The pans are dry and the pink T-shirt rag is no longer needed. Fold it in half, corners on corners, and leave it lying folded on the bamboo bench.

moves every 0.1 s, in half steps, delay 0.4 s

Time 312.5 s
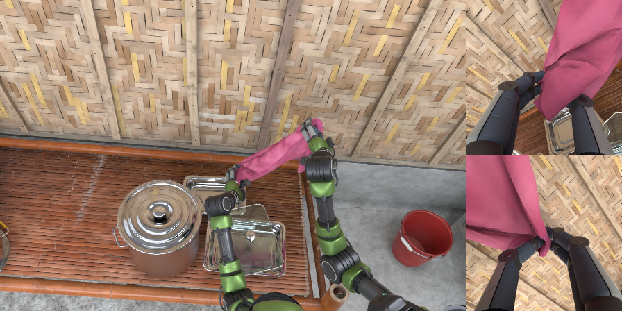C553 R587760479479506598417447486000t500496645i512503646m488505648e614813376 L538839480509513599582556486000t500507645i512495647m488496647e538853351

R465492490511500466500 L551528473502494467500
R472494491509500472500 L541520479501494474500
R484496493 L527510487502496483500
hold
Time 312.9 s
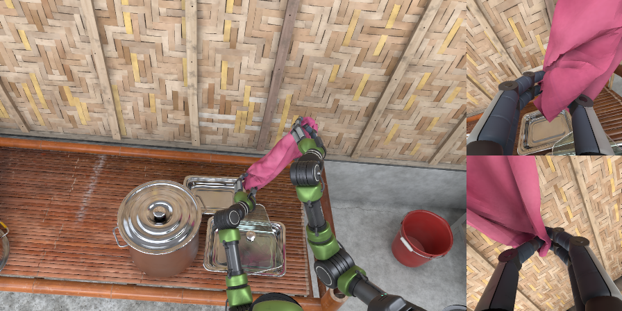C553 R580758477481504598406469483000t500496645i512503646m488505648e609813373 L548846475506510599593535491000t500507645i512495647m488496647e543858341

R501498497
hold
hold
hold
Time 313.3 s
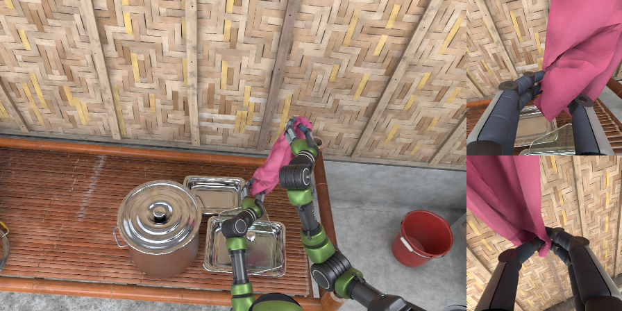C553 R576757477481503598404479482000t500496645i512503646m488505648e607813371 L552848473505509600596526493000t500507645i512495647m488496647e545859336

hold
hold
Lt500479487i500517490m500514491
Lt500502497i500494498m500492498
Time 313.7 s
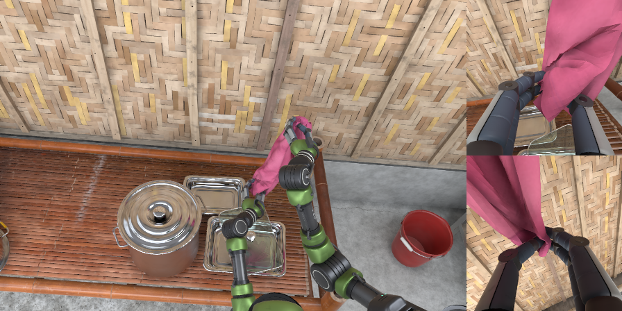C553 R576757477481503598404479482000t500496645i512503646m488505648e607813371 L552848473505509600596526493000t500507645i512495647m488496647e545859336

Lt500526501i500479500m500474501
Lt500529502i500472501m500468501
Lt500529501i500471500m500472500
Lt500514500i500483500m500486500
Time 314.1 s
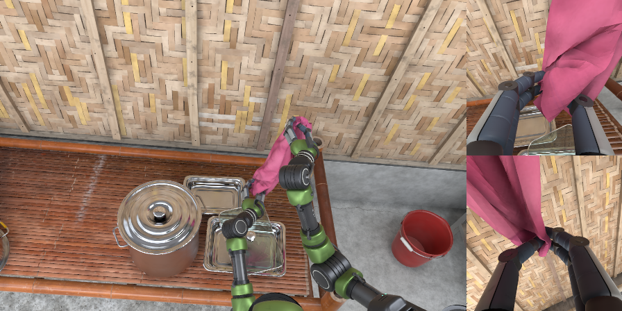C553 R576757477481503598404479482000t500496645i512503646m488505648e607813371 L552848473505509600596526493000t500507644i512493646m488494646e545859336

Lt500505500i500493500m500495500
hold
hold
hold
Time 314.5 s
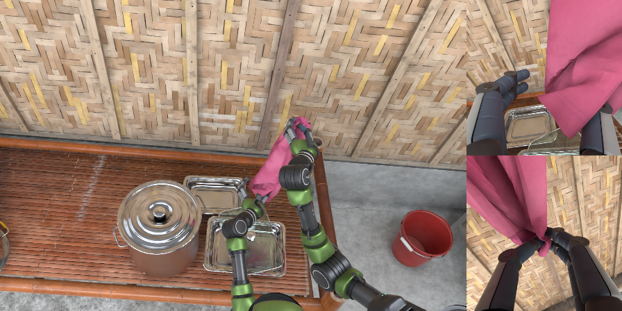C553 R576757477481503598404479482000t500496645i512503646m488505648e607813371 L552848473505509600596526493058t500539646i512464647m488463646e545859336

hold
hold
L502496487
L501496477
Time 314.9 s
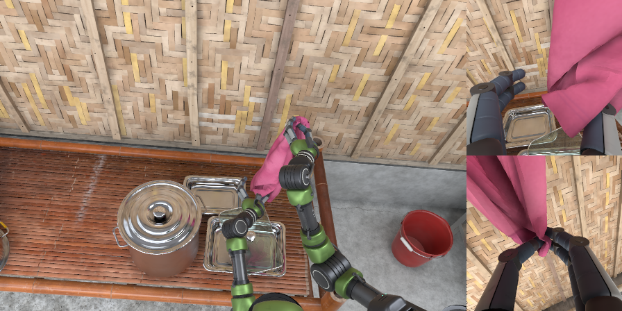C553 R576757477481503598404479482000t500496645i512503646m488505648e607813371 L552848473505509600596526493060t500539646i512462647m488462647e545859336

L501494461
L498494448
L501496442499500498500
L504500438499502494500
L508504442497502490500
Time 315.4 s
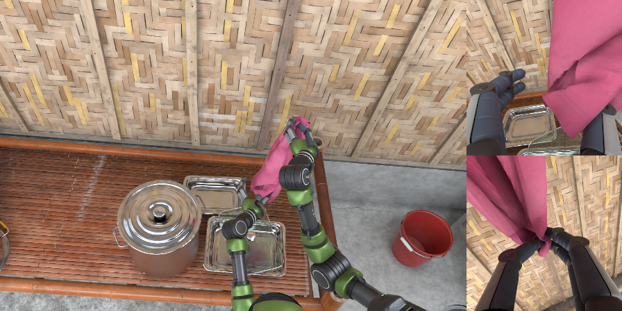C553 R576757477481503598404479482000t500496645i512503646m488505648e607813371 L552848471505509599596526493060t500539646i512462647m488462647e545860333

L512508445497504486500
L517510453496504484500
L518512460495504482500
L519512469495504480500
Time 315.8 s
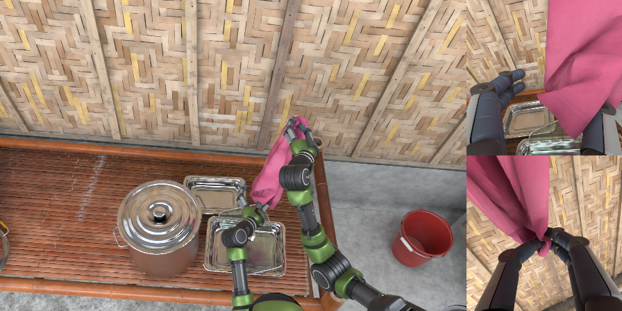C553 R576757477481503598404479482000t500496645i512503646m488505648e607813371 L552848460506510599597523492060t500539646i512462647m488462647e546862324

L518512476495504480500
L520514482494504481500
L520514486495504482500
L515510489498504488500
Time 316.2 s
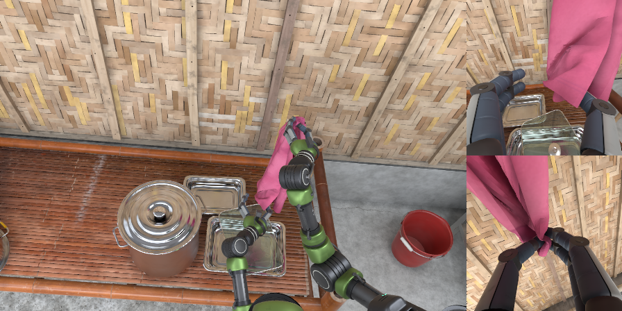C553 R576757477481503598404479482000t500496645i512503646m488505648e608813371 L555849454509512599598514490060t500539646i512462647m488462647e547863317

hold
L502500496
L502498499500500500500
hold
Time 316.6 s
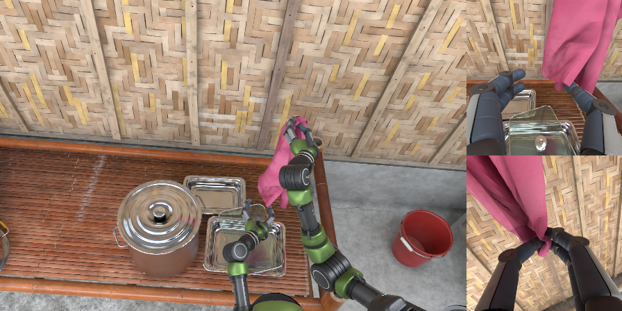C553 R576757477481503598404479482000t500496645i512503646m488505648e607813371 L558852451512514598599502487060t500539646i512462647m488462647e548863315

hold
hold
hold
hold
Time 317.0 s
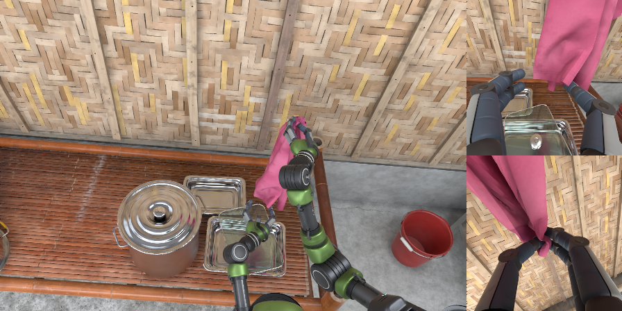C553 R576757477481503598404479482000t500496645i512503646m488505648e607813371 L558853450513514598599500487060t500539646i512462647m488462647e548863315

L503498498
hold
hold
hold
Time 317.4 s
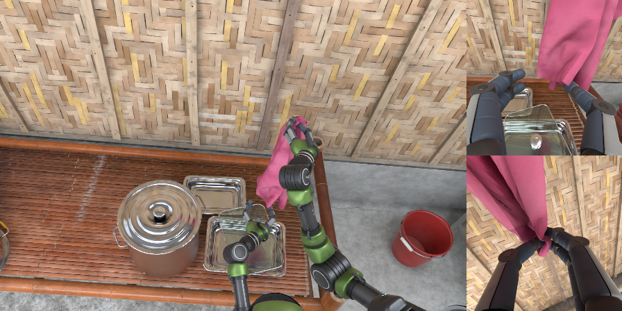C553 R576757477481503598404479482000t500496645i512503646m488505648e607813371 L558853450513514598599500487060t500539646i512462647m488462647e548863315

hold
hold
hold
hold
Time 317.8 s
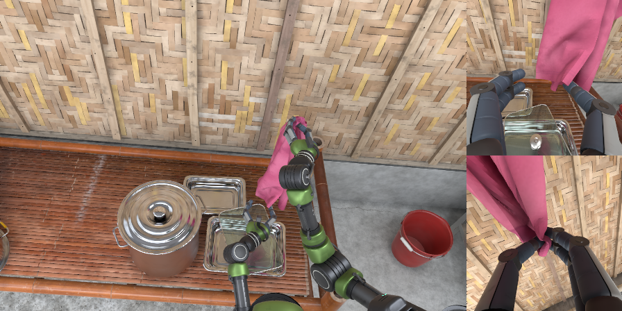C553 R576757477481503598404479482000t500496645i512503646m488505648e607813371 L559853450513514598599500487060t500539646i512462647m488462647e548863315

L502498499
hold
hold
hold
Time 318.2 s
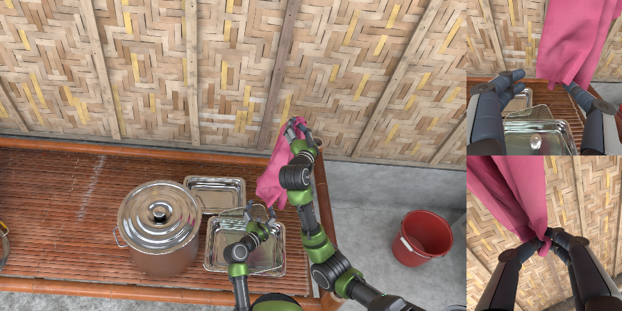C553 R576757477481503598404479482000t500496645i512503646m488505648e607813371 L559853450513514598599500487060t500539646i512462647m488462647e548863315

hold
hold
hold
hold
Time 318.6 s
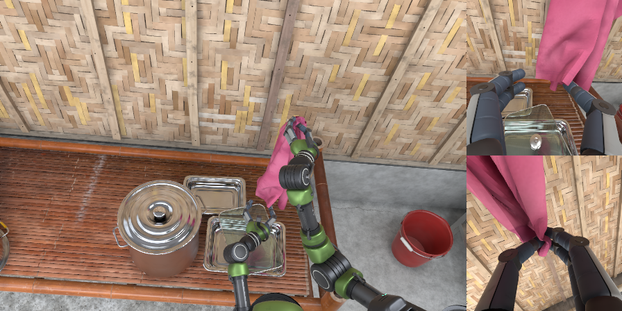C553 R576757477481503598404479482000t500496645i512503646m488505648e607813371 L559853451513514598599500487060t500539646i512462647m488462647e548863315

L504508486
L504518475
L510524465
L514522464
L522520467497500499500
L530516471
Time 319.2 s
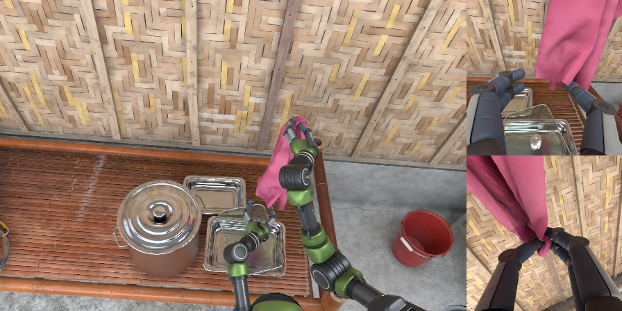C553 R576757477481503598404479482000t500496645i512503646m488505648e607813371 L559854450513514598599500487060t500539646i512462647m488462647e548863313

L537510476496500500500
L538506483496500500500
L528500489
L515500494498500501500
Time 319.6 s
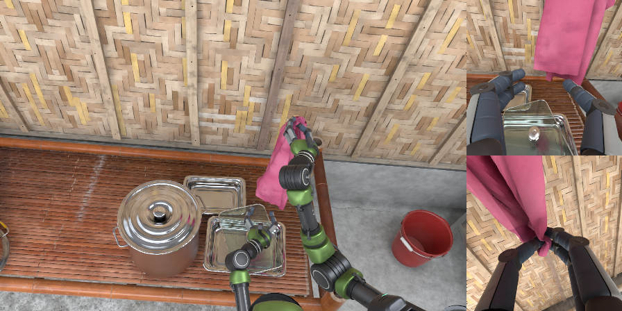C553 R576757477481503598404479482000t500496645i512503646m488505648e607813371 L562858443513515598599500487060t500539646i512462647m488462647e549863306

hold
hold
hold
hold
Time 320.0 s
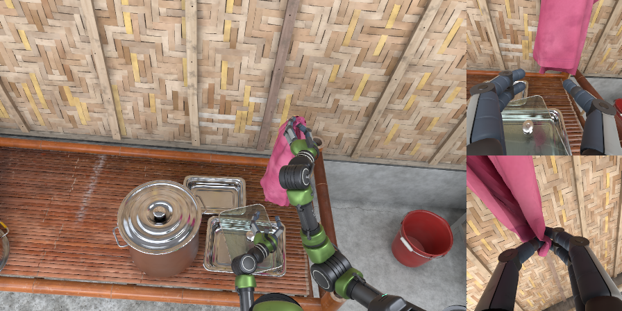C553 R576757477481503598404479482000t500496645i512503646m488505648e607813371 L567859441513517598599500487060t500539646i512462647m488462647e549862304

hold
hold
hold
hold
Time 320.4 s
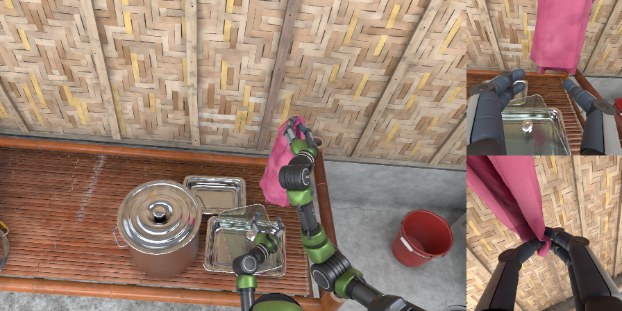C553 R576757477481503598404479482000t500496645i512503646m488505648e607813371 L567859441513517598599500487060t500539646i512462647m488462647e549862304

hold
hold
hold
hold
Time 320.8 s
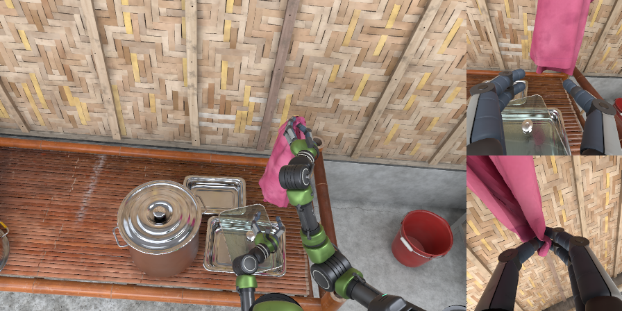C553 R576757477481503598404479482000t500496645i512503646m488505648e607813371 L567859441513517598599500487060t500539646i512462647m488462647e549862304

hold
hold
hold
hold
hold
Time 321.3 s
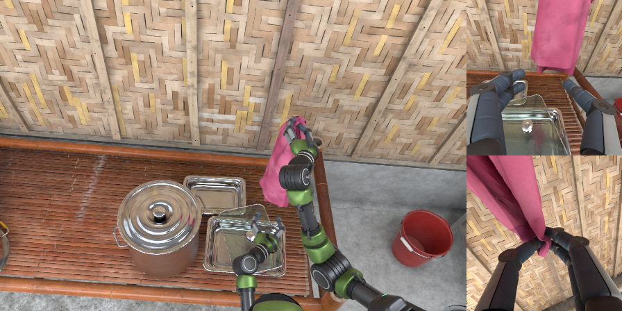C553 R576757477481503598404479482000t500496645i512503646m488505648e607813371 L567859441513517598599500487060t500539646i512462647m488462647e549862304

hold
L510496497497494499500t500495500i500505500m500505500
L518494495496488500500
L526492492493482499500t500495500i500505500m500505500
L527490491493480499500t500499500i500501500m500501500
L526490492493480499500t500492498i500507499m500506499
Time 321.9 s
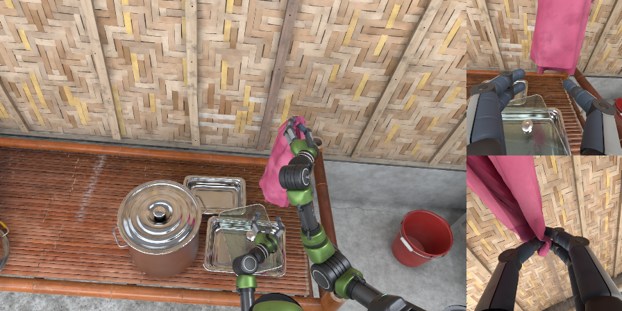C553 R576757477481503598404479482000t500496645i512503646m488505648e607813371 L567859441513517598599500487060t500539646i512462647m488462647e549862304

L527490494493480499500t500498500i500503500m500503500
L525490495493480499500t500493499i500506499m500506499
L528490496493480499500t500502500i500499500m500500501
L526490497493480499500t500502500m500499500
